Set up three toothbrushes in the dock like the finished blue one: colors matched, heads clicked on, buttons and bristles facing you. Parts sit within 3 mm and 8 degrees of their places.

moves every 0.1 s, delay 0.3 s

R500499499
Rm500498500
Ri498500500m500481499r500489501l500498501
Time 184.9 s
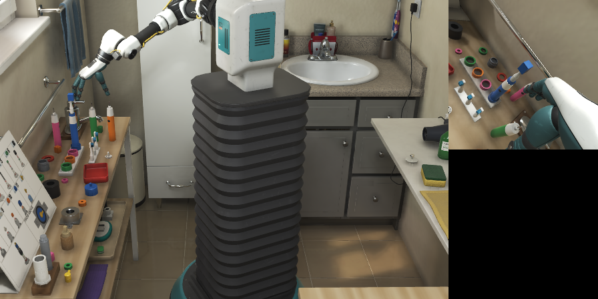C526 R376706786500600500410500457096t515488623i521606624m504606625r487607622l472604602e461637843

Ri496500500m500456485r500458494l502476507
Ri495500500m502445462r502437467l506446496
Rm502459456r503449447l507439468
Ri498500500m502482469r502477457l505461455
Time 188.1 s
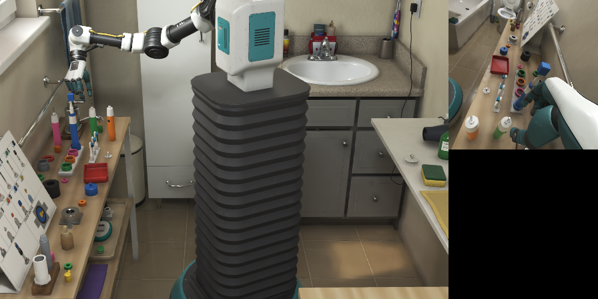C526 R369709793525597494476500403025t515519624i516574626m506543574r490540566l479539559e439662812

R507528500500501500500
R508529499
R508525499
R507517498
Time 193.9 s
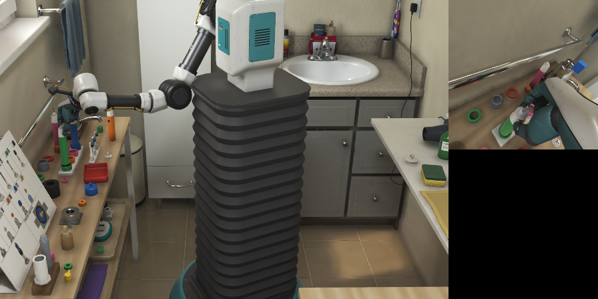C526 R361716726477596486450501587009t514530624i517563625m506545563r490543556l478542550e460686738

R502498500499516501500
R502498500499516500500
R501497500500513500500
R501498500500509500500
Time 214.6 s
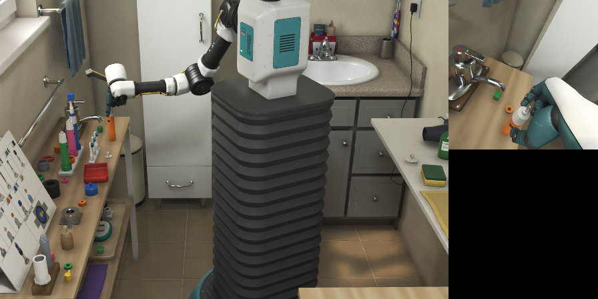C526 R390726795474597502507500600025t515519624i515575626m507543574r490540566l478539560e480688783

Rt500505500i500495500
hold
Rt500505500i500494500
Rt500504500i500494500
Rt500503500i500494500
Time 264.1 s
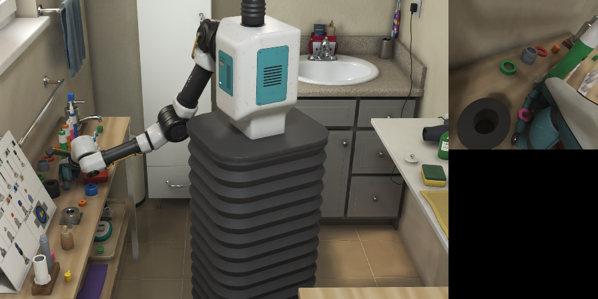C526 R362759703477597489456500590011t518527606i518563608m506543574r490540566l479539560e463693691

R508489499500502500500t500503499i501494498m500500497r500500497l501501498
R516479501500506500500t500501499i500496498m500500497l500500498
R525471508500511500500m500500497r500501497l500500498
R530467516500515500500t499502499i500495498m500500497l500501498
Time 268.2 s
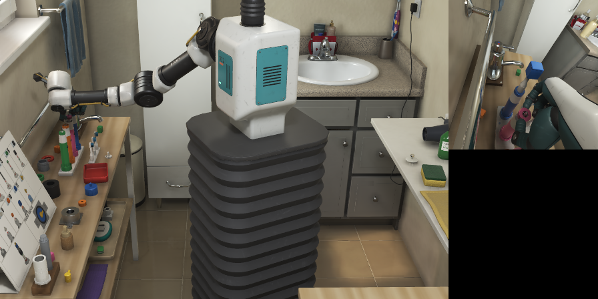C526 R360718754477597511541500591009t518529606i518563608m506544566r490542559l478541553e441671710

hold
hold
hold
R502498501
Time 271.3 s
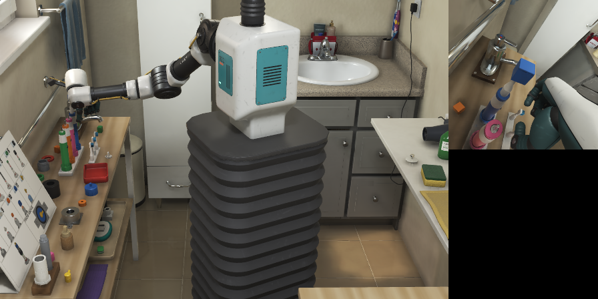C526 R371721762488599503520500598017t517524607i517570608m506544574r490540566l478539559e454671727

Rt501489513i498514514
Rt502475517i498527516
Rt501468512i500530509
Rt498475504
Rt497488499
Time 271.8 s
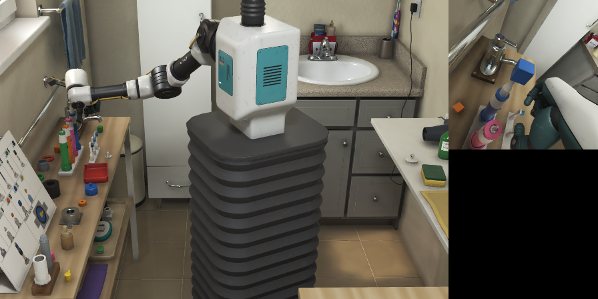C526 R372721763488599503520500598023t517521612i515575615m506544574r490540566l479539559e454671727

Rt497496499
Ri500501500
hold
hold
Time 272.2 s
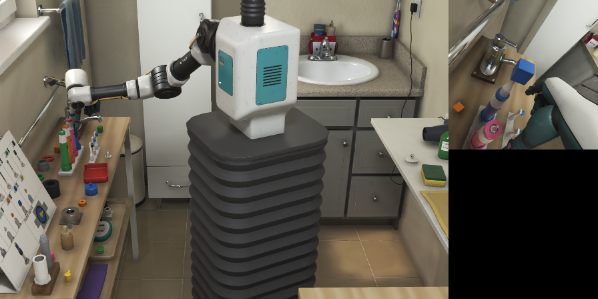C526 R371721763488599503520500598070t517489624i515605624m506544574r490540566l479539559e454671727

R505504504500497498500t500516501i500488501
R510510509500493496500i500489502
R515515514499490494500t500514501i500487501
R516517517499488494500t500512500i500487500
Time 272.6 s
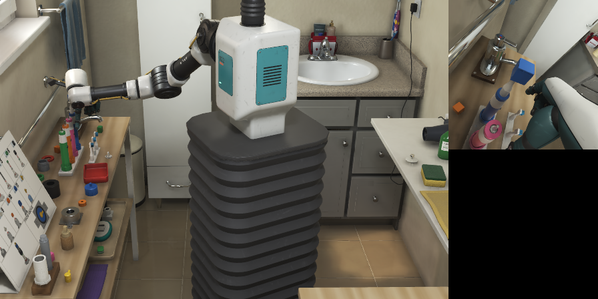C526 R372721763488599503519500598071t515489623i515605624m506544574r490540566l479539559e454671727

R515516515499489494500t500513500
R512512511500491495500t500512500i500489500
R507505506t500511500i500488500
Rt500509500i500488500
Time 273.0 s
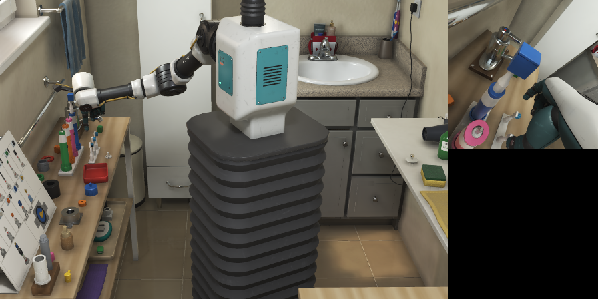C526 R377728768495600501507500600045t515506625i515589626m506544574r490540566l479539559e459670731

R501498499500500500500t500508500i500489500
Rt500501499i500496499
Rt501506498i501492498m500500498r500501498l500500498
R500500499t500499500i499499500m499500500r499500500l500500501
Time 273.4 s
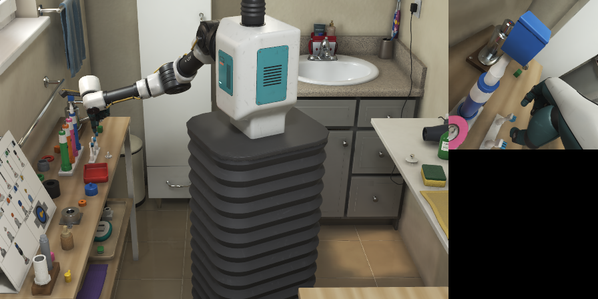C526 R380732772500600500498500600021t515522625i515572626m506544574r490540566l479539559e461669733

R499506499500499500500t500504500i500496500m500500499r500500499l500500501
R499512499t500506499i500494499m500500498r500500498l500500498
R499514499500499500500t500499500i500501500m500500501r500500501l500500501
R500513499t500502500i500498500m500500501r500500501l501500500
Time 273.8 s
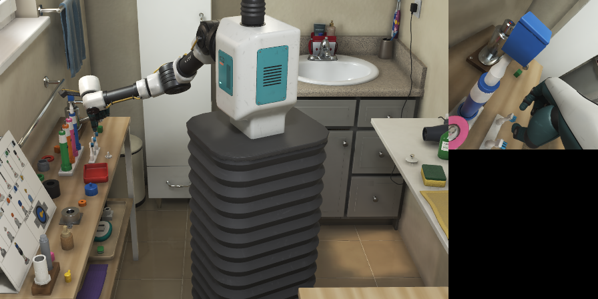C526 R380732772500600500498500600014t515526623i516566624m506544573r490540565l479539558e461669733

R501506499t500497501i499504501m500500502r500500502l500500502
hold
R501498499
hold
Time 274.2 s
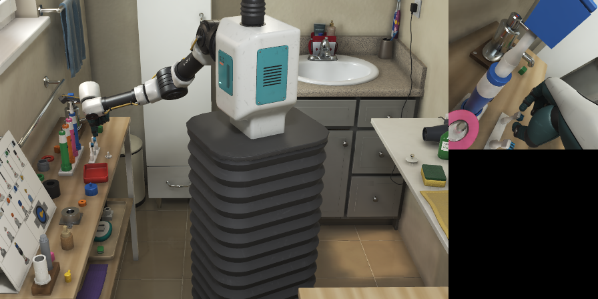C526 R379739772500600500497500600011t515528624i516564625m506543573r490540566l479539559e458673728

R501498499
hold
hold
R501497499
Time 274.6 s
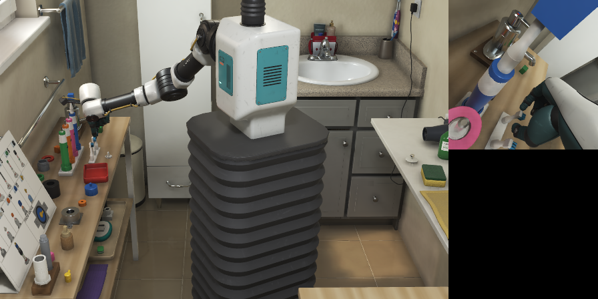C526 R379739772500600500497500600014t515526624i515567625m506543574r490540566l478539560e458673728

R500497499
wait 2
Rt500501500
Rt500505500i500496500
hold
Rt500505500i500495500
Rt500504500i501495500
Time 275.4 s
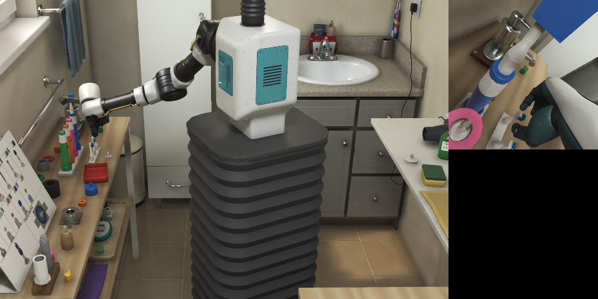C526 R379739772500600500497500600014t515527624i515567625m506543574r490540566l478539560e458673728

Rt500504500i501495500
Rt500504500i501495500
Rt500504500i500495500
Rt500502499i500498499
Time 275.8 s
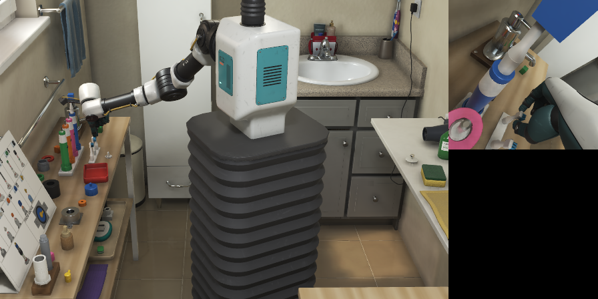C526 R379739772500600500497500600005t515532624i515562625m506543574r490540566l478539560e458673728

Rt500507497i501493497m500500498r500500498l501500498
Rt501512495i502488495m500500497r500500497l501500497
R502490499t501514495i502487495m500500497
R502478499m500500497r500500497l501500497
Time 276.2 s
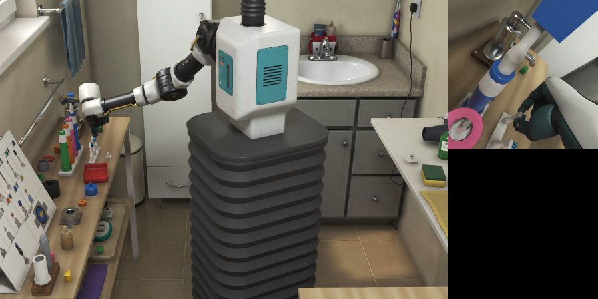C526 R379739772500600500497500600002t515534625i516558626m506543574r490540566l478539560e458673728

R502464500t501512496m500500497r500500497
R502453500m500500497l500500498
R501447498m500500497r500500497l500500498
R498445496500501500500
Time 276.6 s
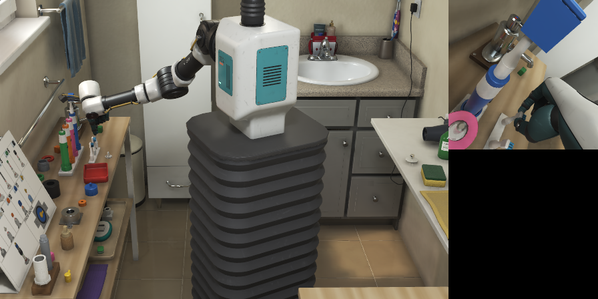C526 R379735772500600500497500600000t515536623i516557625m506544571r490540563l479539557e460671731

R492447489t502512496m500500497r500501497l500501498
R485451480
R480461474m500500497l500501498
R477470470r499501498
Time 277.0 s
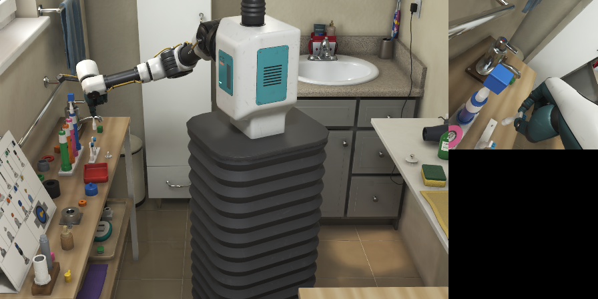C526 R379715771500600500497500600000t515535623i516557625m506544567r490540560l479539554e462656744

R476476469
R479480473m500501498r500501499l500501499
R485485480
R493492489m500501499r500502499
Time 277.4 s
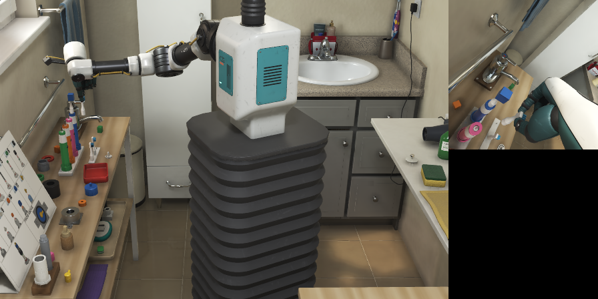C526 R371698762500600500498500600000t515535623i516557625m507544564r490541557l478541552e453658737

hold
hold
hold
hold
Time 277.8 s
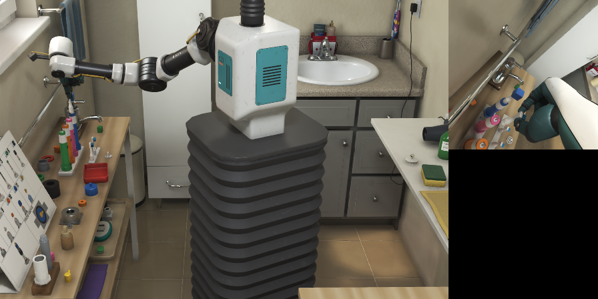C526 R363692753500600500498500600001t515535623i516557625m507545562r490543556l478542551e444663724

hold
R502499499
hold
hold
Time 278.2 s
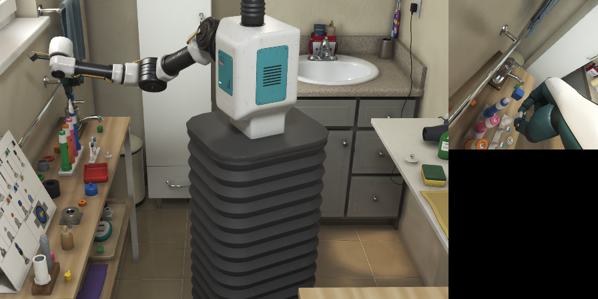C526 R364692753500600500498500600001t515535623i516557625m507545562r490543556l478542551e444663724

R501498500
hold
R498499500500502499500
R491501502500504496500
R487503501501505494500
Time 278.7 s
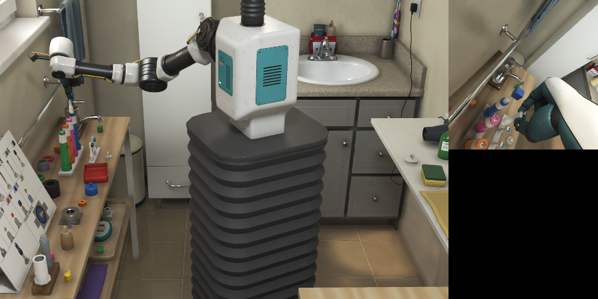C526 R364692753500600500498500600001t515535623i516557625m507545562r490543556l478542551e444663724

R491502498501503495500
R497501498501501498500
R501502500
R502503501
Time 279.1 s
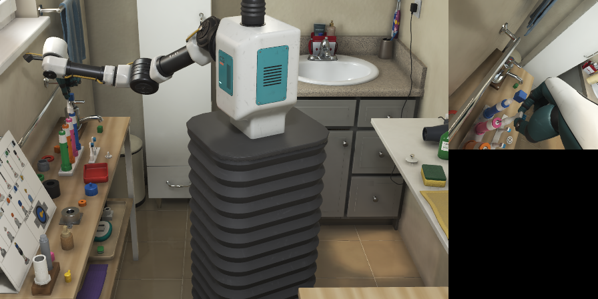C526 R360694754506600500503500600001t515535623i516557625m507545562r490543556l478542551e434661713

R502504500
R502504499
R502504499
R502505499
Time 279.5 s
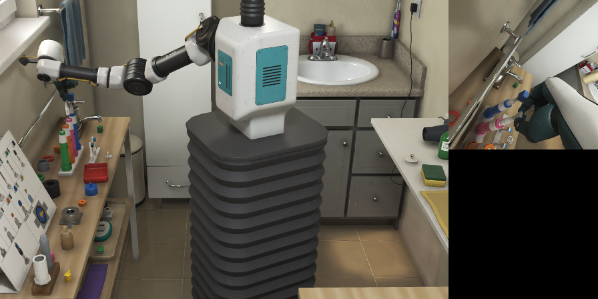C526 R359695754507600501504499600001t515535623i516557625m507545562r490543556l478542551e434661712

R502507499
R502508499
hold
hold
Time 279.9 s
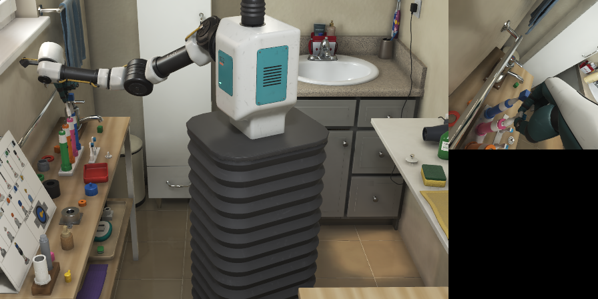C526 R359697754506600501504499600001t515536623i516557625m507545562r490543556l478542551e434661712

hold
hold
hold
hold
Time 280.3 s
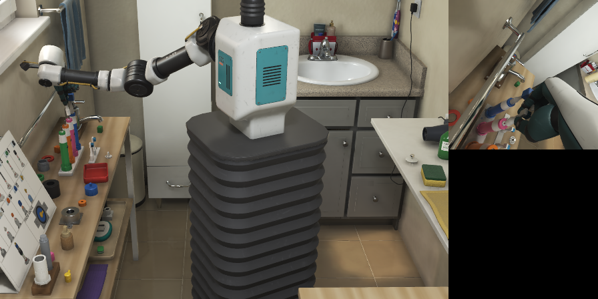C526 R359699754507600501504499600000t516537623i516555624m507545562r490543556l478542551e435662711

R502497499
hold
hold
R504490499500500502500
R506482499500500505500
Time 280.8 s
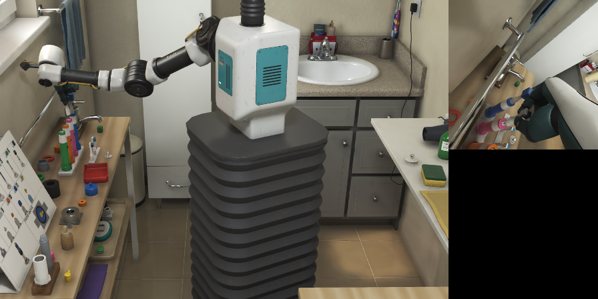C526 R359699754507600501504499600000t516537623i516555624m507545562r490543556l478542551e435662711

R510481500500500505500
R512485500500500504500
R509491500
hold
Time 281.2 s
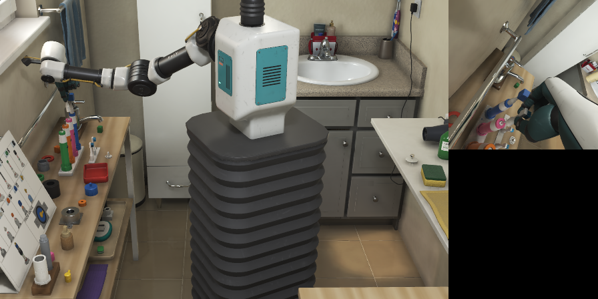C526 R360695754502600501504499600000t516537623i516555624m507545562r490543556l478542551e437663715

R501498498
hold
hold
hold
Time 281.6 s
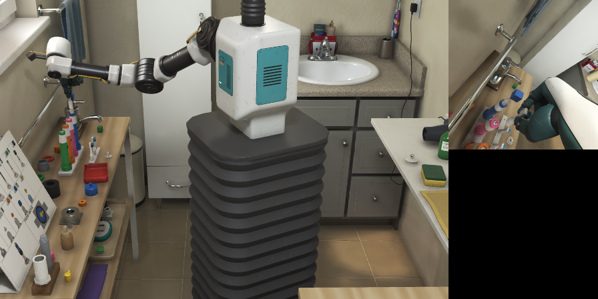C526 R363692754500600501504499600000t516537623i516555624m507545562r490543556l478542551e441663721

R499504499502500502500
R497509499503500503500
R497512498504500504500
R497510498504500504500
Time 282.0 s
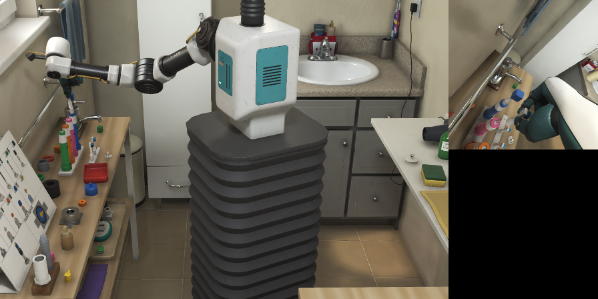C526 R362693754499600502504498600000t516537623i516555624m507545562r490543556l478542551e441664720

R498506498
R500501499501500501500
hold
hold
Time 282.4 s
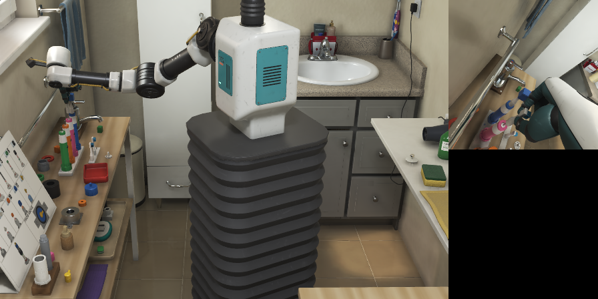C526 R360698754495600506504494600000t516537623i516555624m507545562r490543556l478542551e442667718

hold
hold
hold
R501498500
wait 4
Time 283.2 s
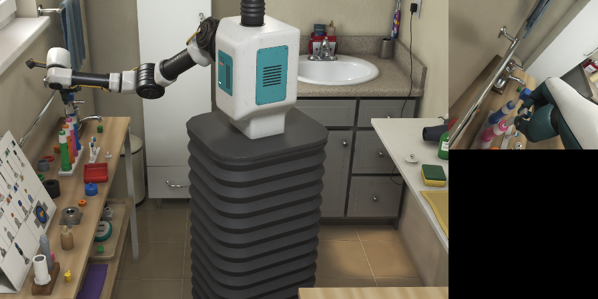C526 R360698754494600507504493600000t516537623i516555624m507545562r490543556l478542551e442667718

R502498498
R502499498
R502500499
R502501499
R501501499
R501500499
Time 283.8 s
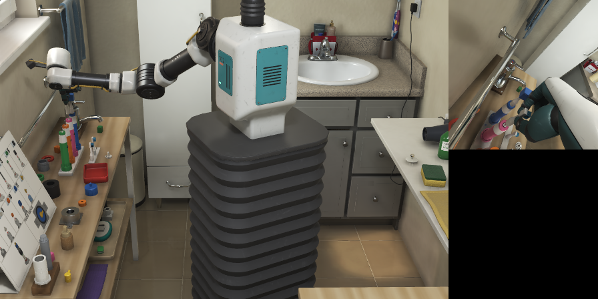C526 R360698754494600507504493600000t516537623i516555624m507545562r490543556l478542551e442667718

hold
hold
R502500500
R502503500
R501504499
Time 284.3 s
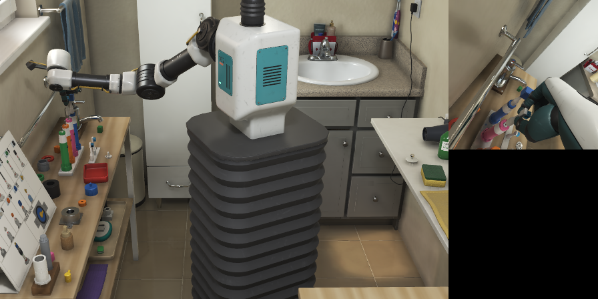C526 R360699754494600507504493600000t516537623i516555624m507545562r490543556l478542551e442667718

R501505499
R501506499
R501508499
hold
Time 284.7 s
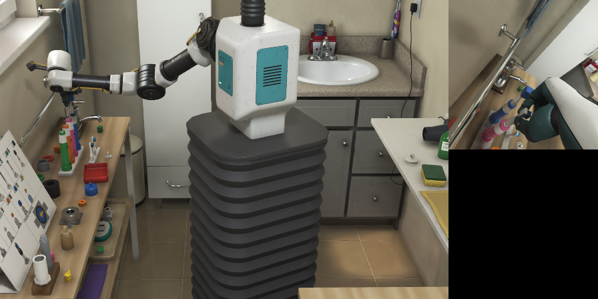C526 R360700754494600507504493600000t516538623i516555624m507545562r490543556l478542551e443667717

hold
hold
R502501498t501507498i501492497
R502500498500500499500t500502499i500497499
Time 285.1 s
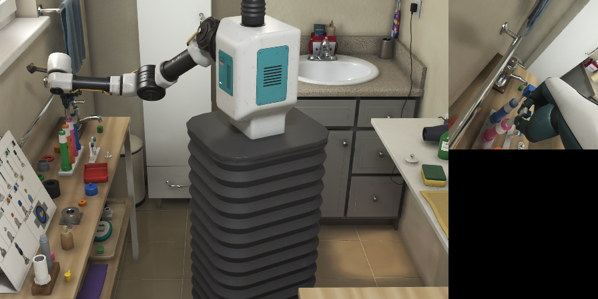C526 R360702754494600507504493600000t516538623i516555624m507545562r490543556l478542551e443668717

Rt500499500i500501500
R501499499t500497500i500503500
R501498499t500496500i499504500
R502496499t500497500
R502495499t500498500i499503500m500500502r500499502l500499501
R502493499t500497501i500504501m500497504r500496503l501497503
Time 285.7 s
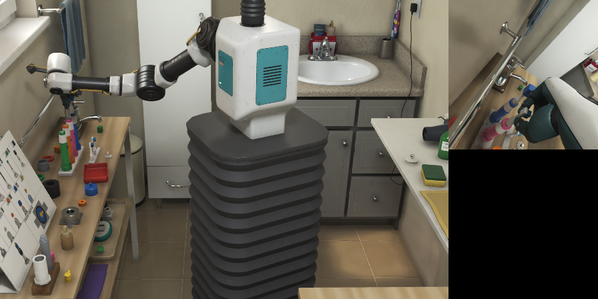C526 R360702754495600507504493600001t516535623i516557624m507545562r490543556l478542551e442668717

R501484499499500501500t500497501m500499505r500499505l501498505
R500476499498499501500t500497501i500503501m500498505r500499504l500499503
R500477499498498501500i499502500m500500507r500501505l500500502
R500484499497498501500l500500502
